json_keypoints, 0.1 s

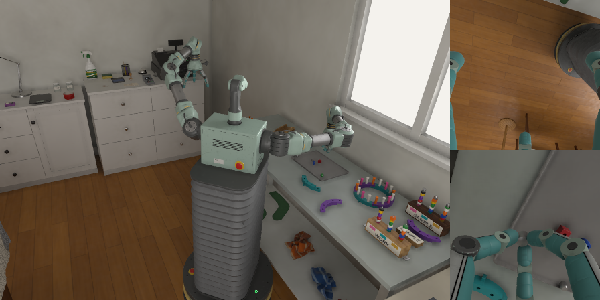R 556 -436 71, 0 -1 -100, -70 72 -1, 11, tips 0 -18 146, 10 5 146, -10 5 146. L 498 415 398, 0 0 -100, 0 -100 0, 142, tips 0 82 147, 71 -41 147, -71 -41 147. Base. Camera -1323 -428 1044, 82 29 -49, 34 -94 2
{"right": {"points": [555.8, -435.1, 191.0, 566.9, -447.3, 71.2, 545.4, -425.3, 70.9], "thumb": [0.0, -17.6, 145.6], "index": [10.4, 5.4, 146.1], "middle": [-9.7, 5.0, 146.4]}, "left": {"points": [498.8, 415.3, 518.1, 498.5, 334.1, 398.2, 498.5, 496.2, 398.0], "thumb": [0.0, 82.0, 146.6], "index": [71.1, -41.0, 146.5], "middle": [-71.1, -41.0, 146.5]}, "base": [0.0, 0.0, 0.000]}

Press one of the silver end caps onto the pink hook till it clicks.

{"right": {"points": [516.5, -473.7, 224.2, 523.5, -481.9, 104.3, 509.5, -467.6, 104.2], "thumb": [0.0, -13.3, 143.9], "index": [5.2, 2.5, 143.1], "middle": [-4.6, 1.2, 143.4]}, "left": {"points": [498.6, 414.9, 518.2, 498.4, 333.8, 398.2, 498.4, 495.9, 398.2]}, "base": [-0.2, 0.0, 0.000]}
